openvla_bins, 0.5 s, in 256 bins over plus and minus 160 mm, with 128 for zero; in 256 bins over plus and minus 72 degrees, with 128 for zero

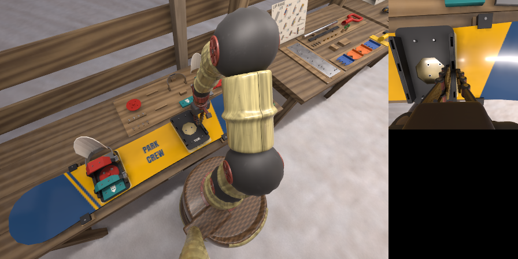R 29 -50 921, -1 47 88, 85 -46 25, 13. Base. Camera 867, 0 -48 -88

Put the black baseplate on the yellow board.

133 135 130 128 128 128 1 128 128 128
